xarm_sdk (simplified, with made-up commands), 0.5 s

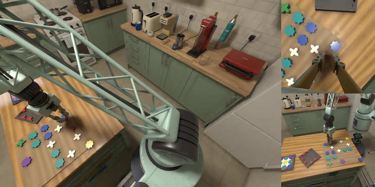R 646 344 62, 0 0 -100, 49 -87 0, 27. Base. Camera 34 160 821, 43 -40 -81, -68 -73 0
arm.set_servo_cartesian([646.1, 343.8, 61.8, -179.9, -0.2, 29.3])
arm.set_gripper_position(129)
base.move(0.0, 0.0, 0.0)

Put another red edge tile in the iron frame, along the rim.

arm.set_servo_cartesian([723.1, 374.6, 75.5, -180.2, 0.0, 60.5])
arm.set_gripper_position(77)
base.move(0.0, 0.1, 0.0)
